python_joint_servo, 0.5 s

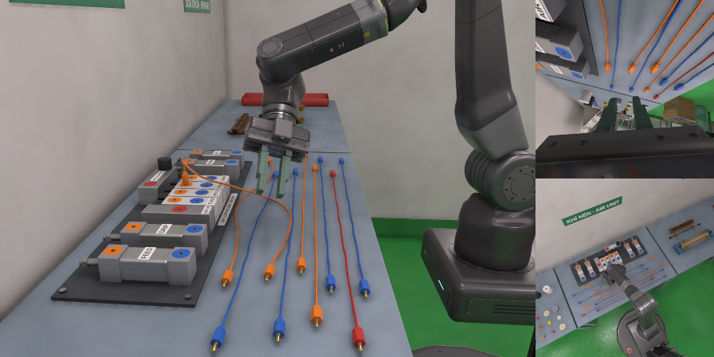R joints -7 26 86 51 67 58, 515 175 926, 5 73 -68, -94 -19 -27, 24. Torso joints 320. Base. Camera 457 857 1194, 9 -93 -34, -100 -9 -1
arm.servo_j([-0.120, 0.461, 1.497, 0.891, 1.176, 1.014])
arm.gripper.move(0.024)
torso.move(0.320)
base.move(0.000, 0.000, 0.000)

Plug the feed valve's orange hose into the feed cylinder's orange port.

arm.servo_j([-0.117, 0.554, 1.590, 1.025, 1.066, 1.174])
